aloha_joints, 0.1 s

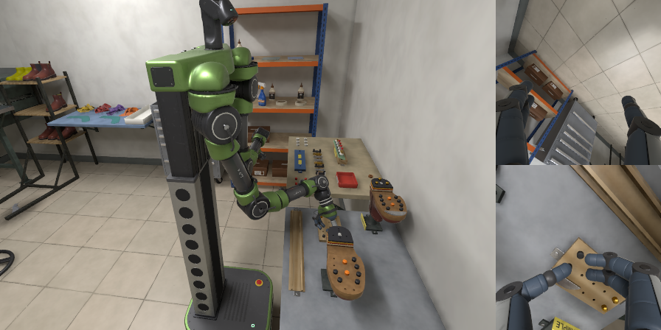R joints -41 13 77 -39 -87 -95, 483 34 822, -1 0 -100, -72 69 1, 17, tips 0 -18 130, 12 17 131, -12 16 131. L joints 79 -14 117 -28 -108 -33, 83 565 884, -2 48 -88, -70 -63 -33, 126, tips 0 75 145, 12 -74 147, -12 -74 147. Torso joints 698. Base. Camera 306 -954 1703, -16 86 -48, 99 16 -3
[1.379, -0.251, 2.039, -0.487, -1.891, -0.583, 1.00, 0.000, 0.075, 0.145, 0.012, -0.074, 0.147, -0.012, -0.074, 0.147, -0.709, 0.230, 1.342, -0.689, -1.512, -1.652, 0.14, 0.000, -0.018, 0.130, 0.012, 0.017, 0.131, -0.012, 0.016, 0.131, 0.698, 0.000, 0.000, 0.000]

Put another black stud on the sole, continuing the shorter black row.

[1.379, -0.251, 2.038, -0.487, -1.891, -0.583, 1.00, 0.000, 0.075, 0.145, 0.012, -0.074, 0.147, -0.012, -0.074, 0.147, -0.724, 0.253, 1.224, -0.702, -1.440, -1.582, 0.14, 0.000, -0.018, 0.130, 0.012, 0.017, 0.130, -0.012, 0.016, 0.131, 0.698, 0.000, 0.000, 0.000]
